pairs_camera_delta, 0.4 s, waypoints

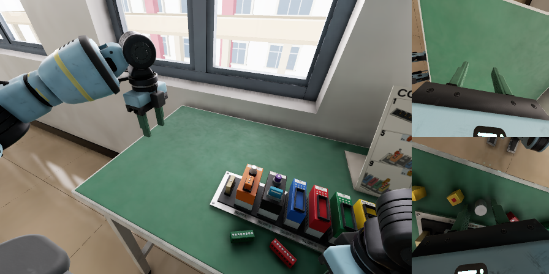R 244 276 326, -1 81 59, -100 3 -6, 47. L -153 -30 522, 0 80 61, 43 -55 72, 53. Base. Camera 437, 0 -80 -60

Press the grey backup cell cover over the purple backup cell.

R: position x=+0 y=+0 z=+0 rotation rx=+0.1 ry=+0.0 rz=+0.0 grip=-40 | L: position x=+0 y=+0 z=+0
